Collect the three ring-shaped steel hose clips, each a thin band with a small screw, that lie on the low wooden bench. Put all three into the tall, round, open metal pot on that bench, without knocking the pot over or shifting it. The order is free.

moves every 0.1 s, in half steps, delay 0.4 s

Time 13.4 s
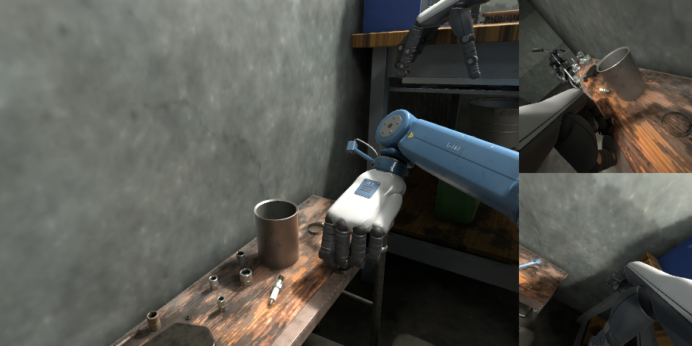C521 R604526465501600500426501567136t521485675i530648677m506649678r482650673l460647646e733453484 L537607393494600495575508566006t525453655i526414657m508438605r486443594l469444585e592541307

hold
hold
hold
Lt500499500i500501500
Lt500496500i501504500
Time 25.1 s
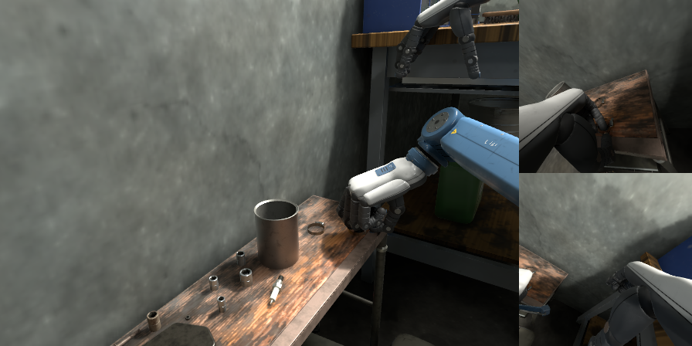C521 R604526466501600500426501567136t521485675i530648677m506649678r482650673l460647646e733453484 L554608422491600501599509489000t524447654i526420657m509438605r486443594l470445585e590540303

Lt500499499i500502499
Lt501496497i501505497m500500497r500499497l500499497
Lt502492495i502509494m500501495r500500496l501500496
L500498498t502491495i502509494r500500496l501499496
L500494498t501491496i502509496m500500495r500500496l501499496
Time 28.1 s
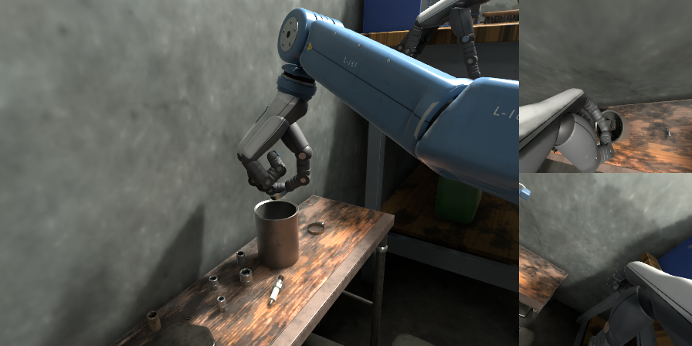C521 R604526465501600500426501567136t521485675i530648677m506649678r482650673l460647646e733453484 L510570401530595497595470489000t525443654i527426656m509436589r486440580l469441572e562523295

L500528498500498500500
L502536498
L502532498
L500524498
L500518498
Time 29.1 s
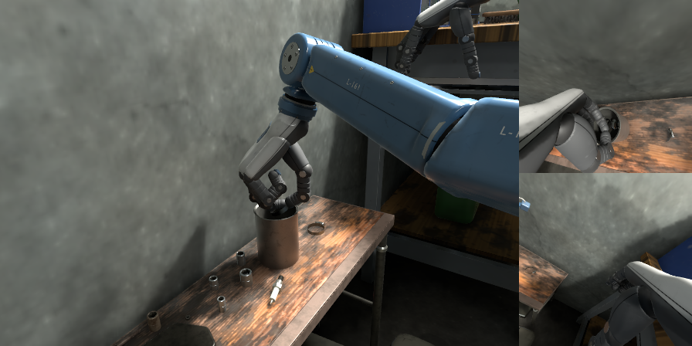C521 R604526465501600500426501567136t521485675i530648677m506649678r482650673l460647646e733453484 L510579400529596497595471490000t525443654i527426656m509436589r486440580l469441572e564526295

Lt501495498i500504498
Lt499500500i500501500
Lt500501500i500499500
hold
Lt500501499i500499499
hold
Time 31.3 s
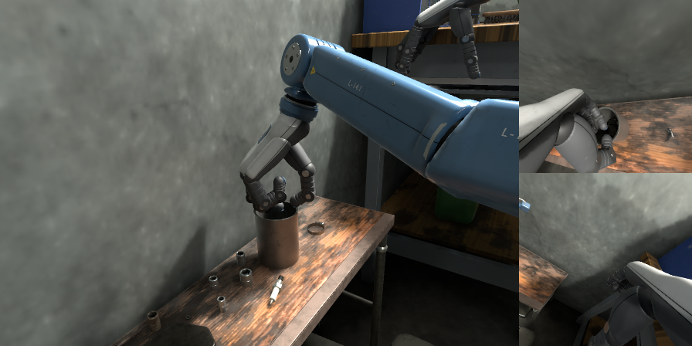C521 R604526465501600500426501567136t521485675i530648677m506649678r482650673l460647646e733453484 L510578401528596497595472490003t524451654i526416657m509438605r486443594l470445584e565526295

L567546563502500527500e539520535
L560560554504500527500
L548572544504502527500
L535574532504500523500
L522572516503500519500
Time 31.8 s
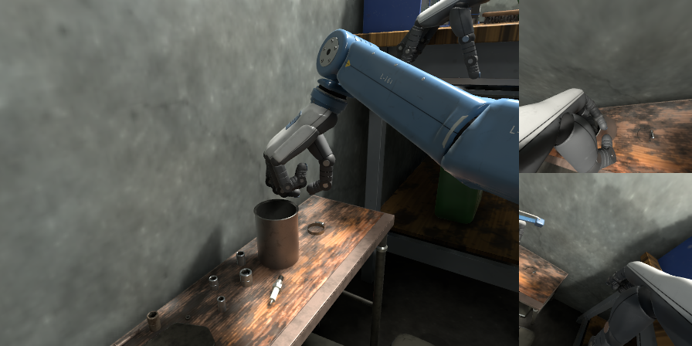C521 R604526465501600500426501567136t521485675i530648677m506649678r482650673l460647646e733453484 L522579414514599498598486489003t524451654i526416657m509438605r486443594l470445584e571529302

L513560506504500513500
L504546499503500509500
L502534498
L500518498502500502500
hold
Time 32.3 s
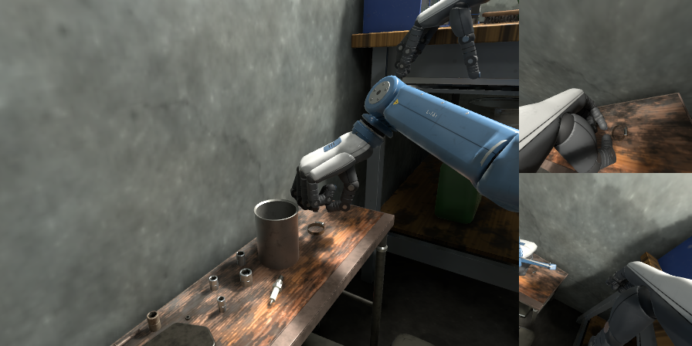C521 R604526466501600500426501567136t521485675i530648677m506649678r482650673l460647646e733453484 L530597423495600500599505489003t525451654i526416657m509438605r486443594l470445584e581535306

hold
hold
hold
hold
L500500502
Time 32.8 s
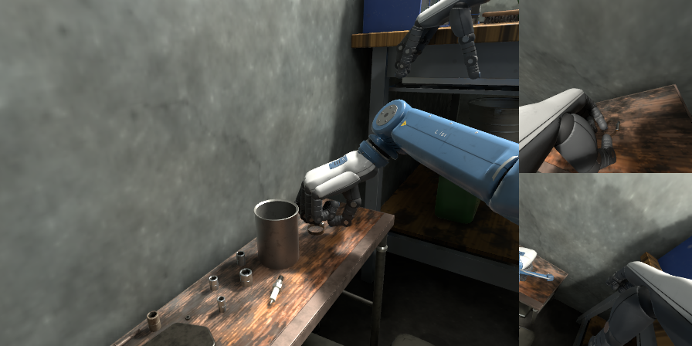C521 R604526466501600500426501567136t521485675i530648677m506649678r482650673l460647646e733453484 L531603423492600501599508489003t524451654i526416657m509438605r486443594l470445584e583536306

L499504506500500502500
L499506508e497494516
L499508506e496494512
L499508504502500500500
L502510500
L500510498
L500510498
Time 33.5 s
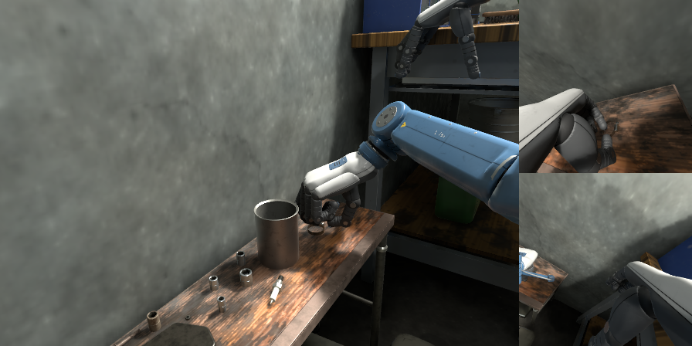C521 R604526466501600500426501567136t521485675i530648677m506649678r482650673l460647646e733453484 L531604424491600500599509489003t525451654i526416657m509438605r486443594l470445584e583535308

L500510498
L500510498
L500510498
L500498498
Li499500500
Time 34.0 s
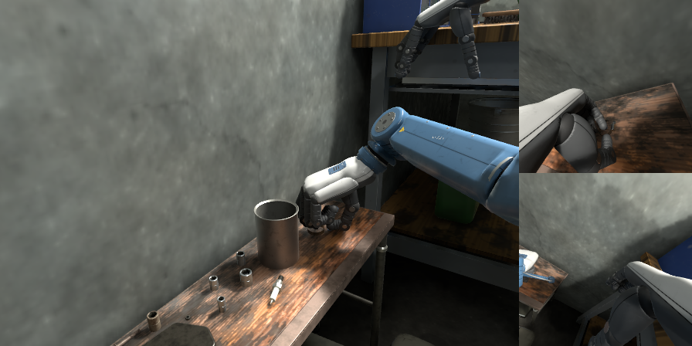C521 R604526465501600500426501567136t521485675i530648677m506649678r482650673l460647646e733453484 L530607425491600501599509489003t525451654i526416657m509438605r486443594l470445584e583535308

Lt500501501
hold
hold
hold
L500498498t500499501i500502500
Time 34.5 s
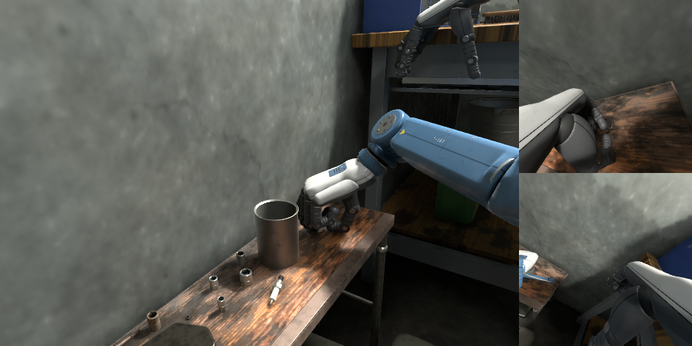C521 R604526466501600500426501567136t521485675i530648677m506649678r482650673l460647646e733453484 L530608425491600501599509489002t524450654i526416656m509438605r486443594l470445584e584536308

Lt500496500i501505500
Lt500495500
Lt500496500i501505500
Lt500497500i500505500
Lt500497500i500505500
Lt500497500i500504500
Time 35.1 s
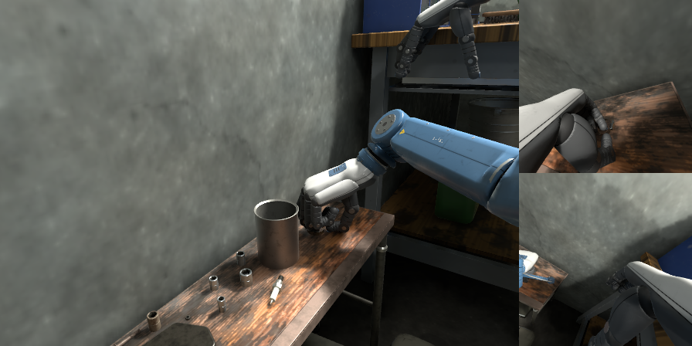C521 R604526466501600500426501567136t521485675i530648677m506649678r482650673l460647646e733453484 L531608425491600501599509489000t524447654i526420657m509438605r486443594l470445584e584536308

Lt500499499i500502499
Lt501496497i501506496m500500496r500499496l500499497
Lt501492495i502509494r500500496l501499496
L500496498t502491496m500500495r500500496
L500492498t501491496i501509496m500500495r500500496l501499497
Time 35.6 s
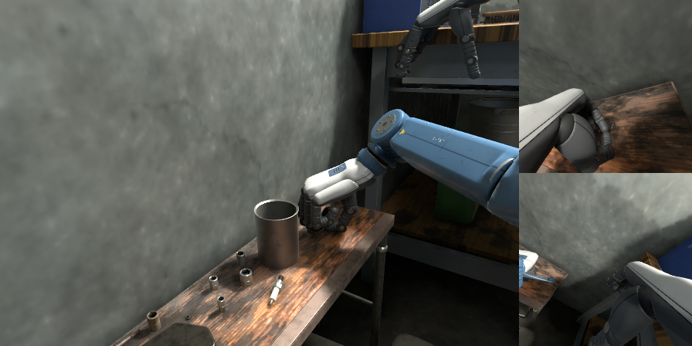C521 R604526465501600500426501567136t521485675i530648677m506649678r482650673l460647646e733453484 L530607425491600501599509489000t524444655i526424657m509438605r486443594l470445584e583536308

L500488498t501493497i501507497m500500496r500500496l501499497
L500484498t501496498i501504498m500500496r499499496l500499497
L500476498t501497499i501503498m500500496r499499496l500499497
L498464498m500500496r500499496l500499497
L496450497500500498500m500500496r500499496l500499497
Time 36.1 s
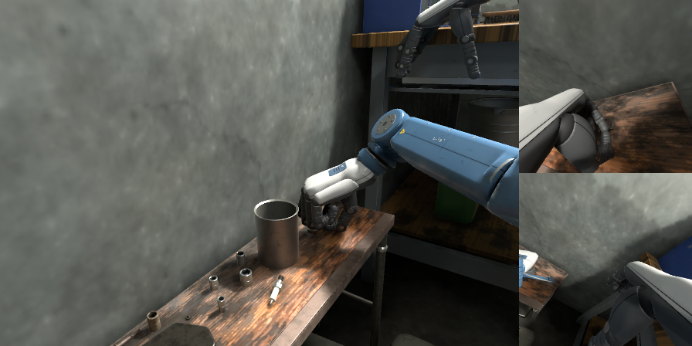C521 R604526466501600500426501567136t521485675i530648677m506649678r482650673l460647646e733453484 L531607425491600501599509489000t524443654i527425656m509438598r486443587l470443579e583536308

L495428495499500492500m500499496r500499497l500499497
L492410489498500486500t500496498i500505498m500499497r499498498e469480501
L485396479497500481500t501494497i501506497m500499498r499498498e460474500
L474390470496500477500t501493497i501507496e454470497
L462392458496500473500r500499499e450468494
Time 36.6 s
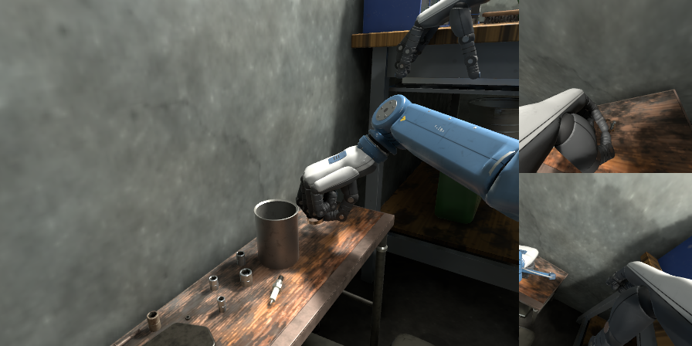C521 R604526466501600500426501567136t521485675i530648677m506649678r482650673l460647646e733453484 L530597424493600501599507489000t525444654i527425656m509437591r486441581l469441574e581535307

L452404446497500471500t501491496i501508495
L442426434497500471500i502509495
L436450429496500473500t501491496
L436478431495500479500
L443502440497500483500
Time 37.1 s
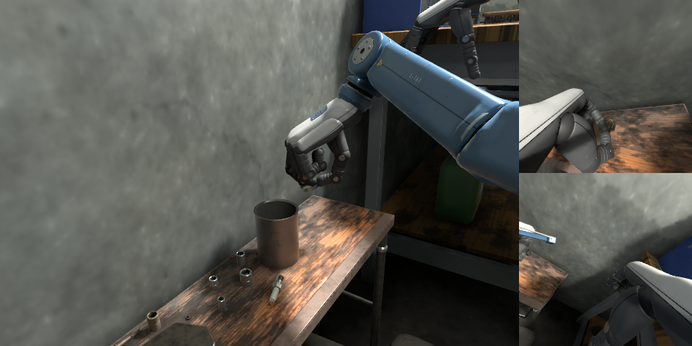C521 R604526466501600500426501567136t521485675i530648677m506649678r482650673l460647646e733453484 L524572416511599499599489489000t524443654i527425656m509436589r486439580l469441572e571529303

L462520459498500489500
L476526476499500494500
L493518491
Lt501493496i501508496
Lt501492496
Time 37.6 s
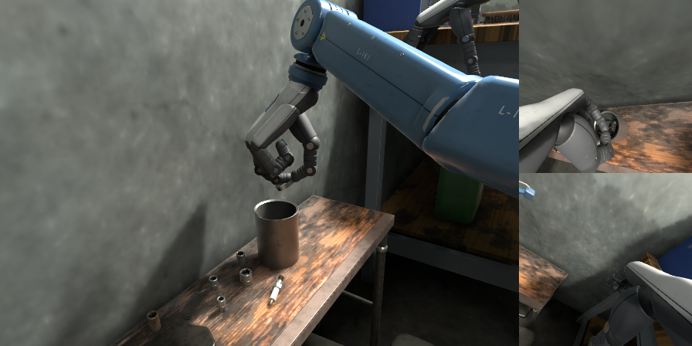C521 R604526465501600500426501567136t521485675i530648677m506649678r482650673l460647646e733453484 L512567402527596497596472489000t524443654i527425656m509436589r486439579l469441572e564525297

Lt501495497i501506497
L500498498t501497498i501504498
L498506498
L498522498
L500534498e504502501
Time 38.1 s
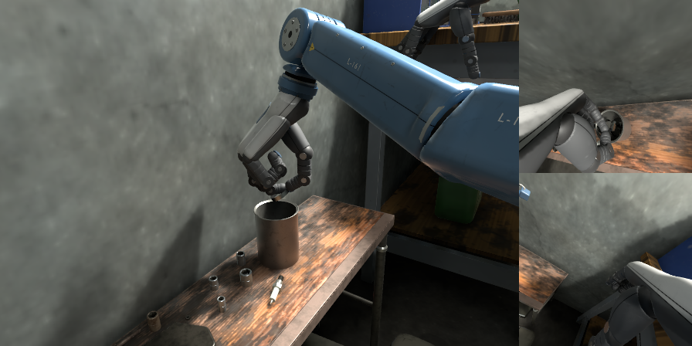C521 R604526465501600500426501567136t521485675i530648677m506649678r482650673l460647646e733453484 L510570400529596497595471489000t524443654i527425656m509436589r486439579l469441572e564525296

L502536498
L500528498t501495498
L500522498
L500512498
hold
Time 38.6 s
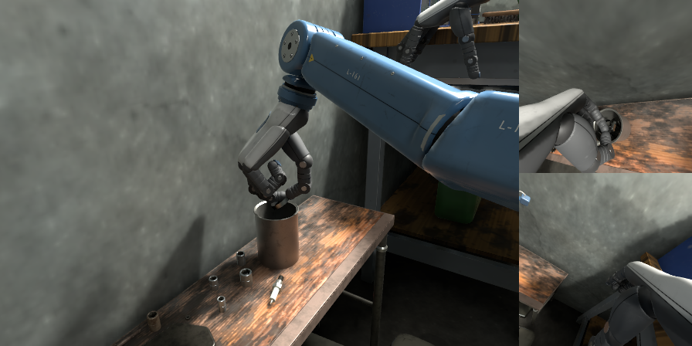C521 R604526465501600500426501567136t521485675i530648677m506649678r482650673l460647646e733453484 L510576400529596496595471489000t524444654i527425656m509436589r486439579l469441572e564525295

hold
hold
hold
Lt500497499i500503499
Lt500499500i500501500
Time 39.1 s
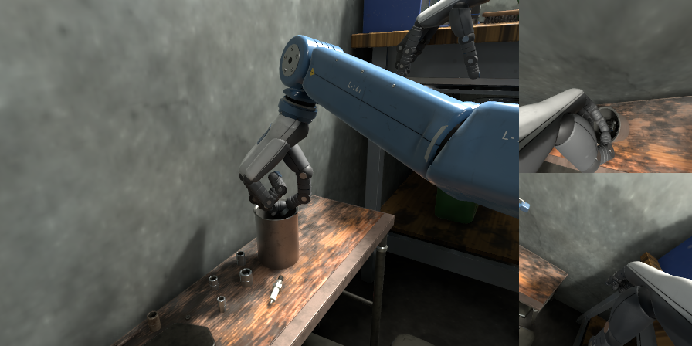C521 R604526465501600500426501567136t521485675i530648677m506649678r482650673l460647646e733453484 L510579400529596496595471489000t525444654i527425656m509436589r486439579l469441572e565526295

Lt500501500i500499500
hold
Lt500501499i500499499
hold
Lt500504500i500497500
Lt500507501i499492500m500500503r500502503l500501502
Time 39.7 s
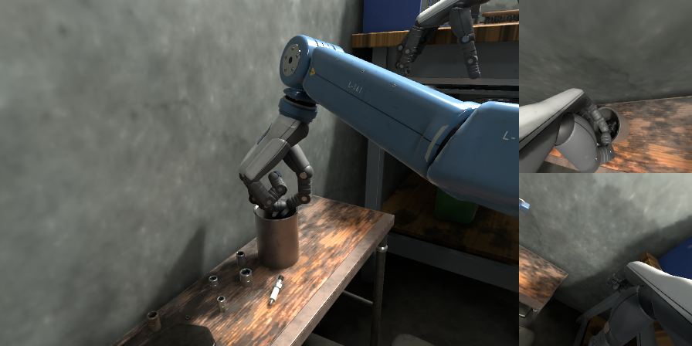C521 R604526465501600500426501567136t521485675i530648677m506649678r482650673l460647646e733453484 L510579400529596497595471489000t524445654i526424657m509436589r486439579l469441572e565526295

Li499493500m500501508r500503509l501503507
Lt500502500i499496500m500501508r500501507l500502504
Lt500499500m500500509r500501504l501502507
Lm500500503r500500503l501501506
Lm500500503
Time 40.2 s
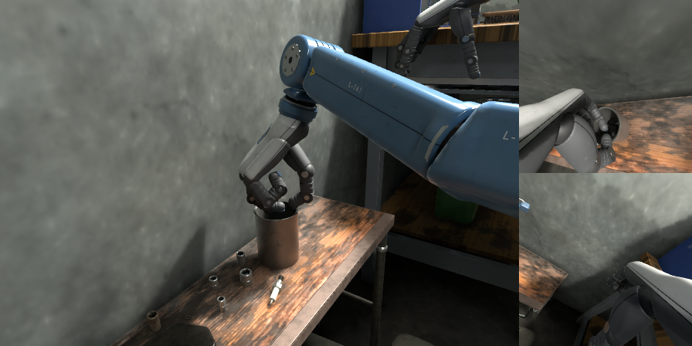C521 R604526465501600500426501567136t521485675i530648677m506649678r482650673l460647646e733453484 L510579400529596497595471489004t524452655i526416656m509437593r486442584l469442576e565526295

Lm499500503r500500503
Lr500500503l500500501
Lt500501500m500500503r500500503
L503484496502500502500t500504500i499497500m500500503r500501502
L507462493501500506500t500508500i499493500
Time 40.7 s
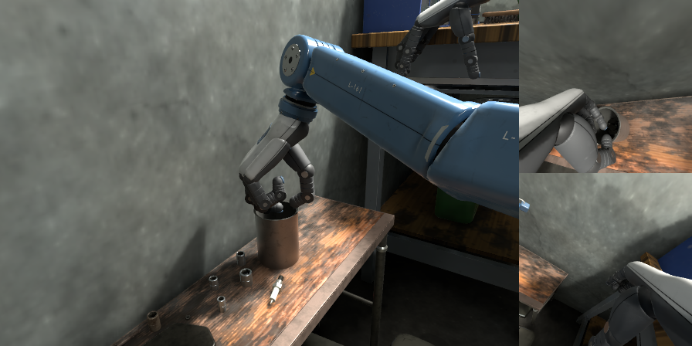C521 R604526465501600500426501567136t521485675i530648677m506649678r482650673l460647646e733453484 L510579400529596497595471489003t524451655i525415657m509438602r486442590l470444584e565526295

L519438485502500512500t500510500i499491499
L532422475501500516500t500511500i499490499
L544416463502500523500t499511502i499490502
L556414454502500525500i499493502e498506447
L559422451500500524500
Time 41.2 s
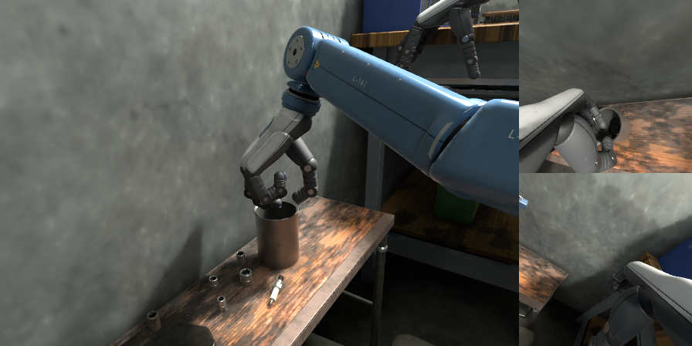C521 R604526465501600500426501567136t521485675i530648677m506649678r482650673l460647646e733453484 L511573399525597498596475489014t524458655i524408656m509438605r486443593l469444584e565527292

L554432454501500520500
L542448462500500512500
L533462471499500506500
L521476481498500502500
L511488492
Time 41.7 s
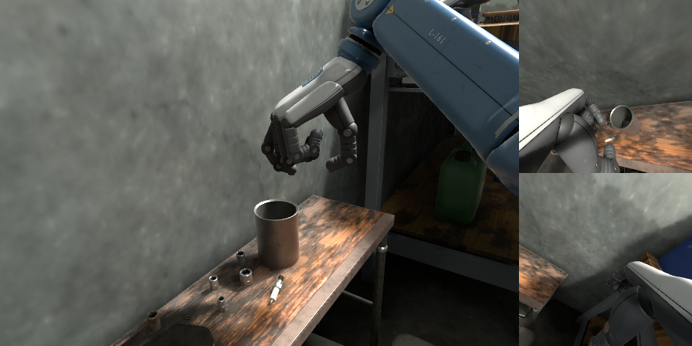C521 R604526465501600500426501567136t521485675i530648677m506649678r482650673l460647646e733453484 L522553389503600501599497489030t523469656i523398658m509438605r486443593l469444584e566529279

hold
hold
hold
L500498498
hold
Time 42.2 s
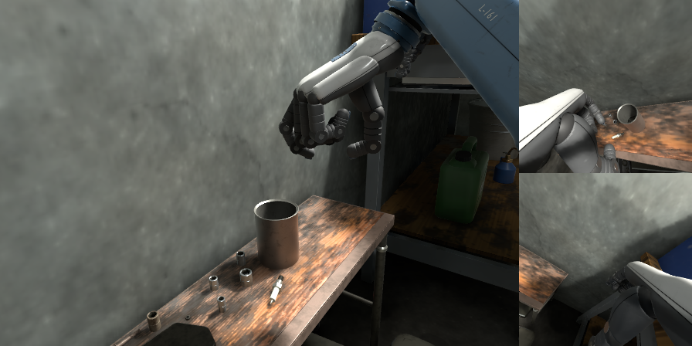C521 R604526465501600500426501567136t521485675i530648677m506649678r482650673l460647646e733453484 L527548385500600501599500489030t523470657i523398658m509438605r486443593l469444584e566529276

hold
hold
hold
hold
hold
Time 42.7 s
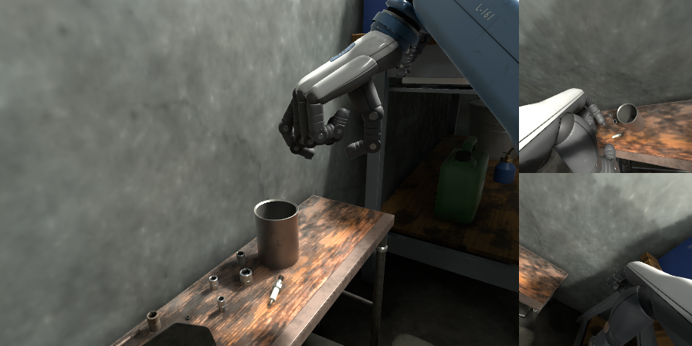C521 R604526465501600500426501567136t521485675i530648677m506649678r482650673l460647646e733453484 L527548385500600500599500489030t523470657i523398658m509438605r486443593l469444584e566529276

hold
hold
hold
